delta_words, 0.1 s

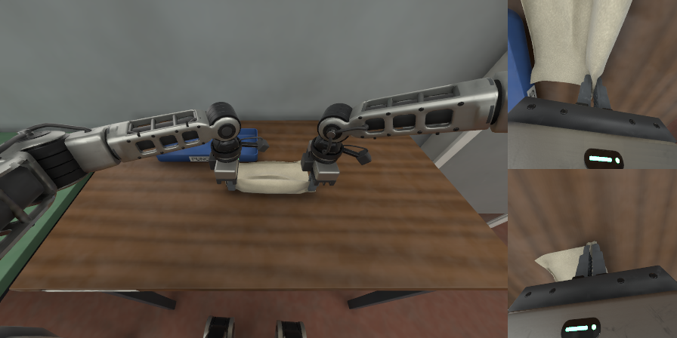R 164 426 313, 0 100 0, -1 0 -100, 4. L -62 426 316, 0 100 0, -2 0 -100, 7. Base. Head 3 49. Camera 1309, 0 75 66, 100 0 0

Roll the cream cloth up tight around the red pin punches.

R right 2 down 1 open 2 L left 2 down 1 close 1 B500500500
